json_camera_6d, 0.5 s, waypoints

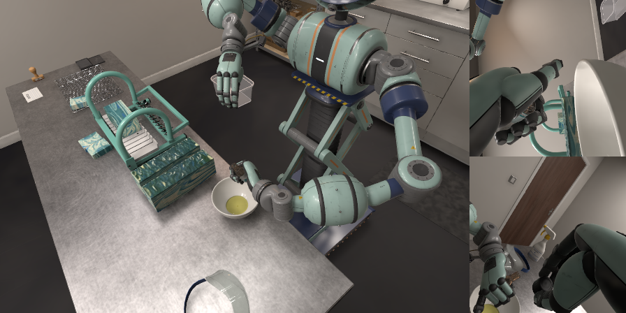R -3 -152 791, 1 93 37, -20 37 -91, 16, tips 15 28 125, 21 60 126, 4 57 126, -12 52 122. L -22 67 855, -84 16 52, -13 87 -47, 0, tips 68 -94 80, 21 -34 69, 5 -33 68, -12 -31 63. Camera 775, -7 -68 -73
{"right": {"position": [-0.003, -0.152, 0.791], "rotation": [0.980, 0.064, -0.187, -0.197, 0.369, -0.908], "gripper": 0.016, "thumb": [0.015, 0.028, 0.125], "index": [0.021, 0.060, 0.126], "middle": [0.004, 0.057, 0.126], "ring": [-0.012, 0.052, 0.122]}, "left": {"position": [-0.022, 0.067, 0.855], "rotation": [0.531, 0.463, 0.710, -0.133, 0.873, -0.470], "gripper": 0.000, "thumb": [0.068, -0.094, 0.080], "index": [0.021, -0.034, 0.069], "middle": [0.005, -0.033, 0.068], "ring": [-0.012, -0.031, 0.063]}}

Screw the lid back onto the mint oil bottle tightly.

{"right": {"position": [-0.003, -0.138, 0.796], "rotation": [0.980, 0.064, -0.187, -0.197, 0.369, -0.908], "gripper": 0.001, "thumb": [0.016, 0.043, 0.121], "index": [0.020, 0.050, 0.122], "middle": [0.004, 0.053, 0.124], "ring": [-0.012, 0.052, 0.122]}, "left": {"position": [-0.050, 0.006, 0.852], "rotation": [0.193, 0.831, 0.522, -0.303, 0.557, -0.773], "gripper": 0.000, "thumb": [0.064, -0.096, 0.079], "index": [0.022, -0.036, 0.063], "middle": [0.005, -0.035, 0.062], "ring": [-0.011, -0.032, 0.059]}}
